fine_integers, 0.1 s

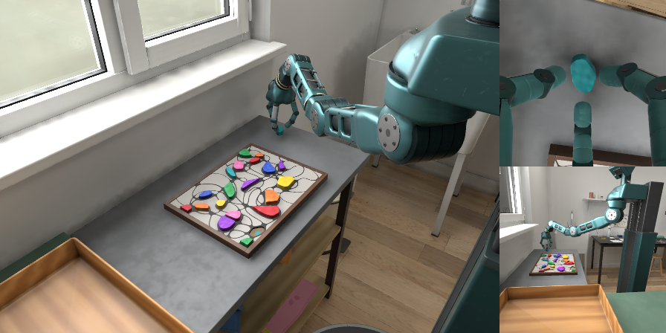R 588 -391 816, 0 0 -100, -95 30 0, 37, tips 0 -27 152, 23 13 153, -23 13 152. Base. Camera -17 576 1447, 49 -65 -58, -80 -60 -1
58783,-39083,81648,-18526,25359,-27,3696,0,-2694,15231,2314,1336,15270,-2310,1334,15219,0,0,0

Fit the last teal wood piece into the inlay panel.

58679,-38984,80510,-18529,25360,-17,3751,0,-2717,15238,2333,1331,15263,-2346,1339,15230,-2,0,-2
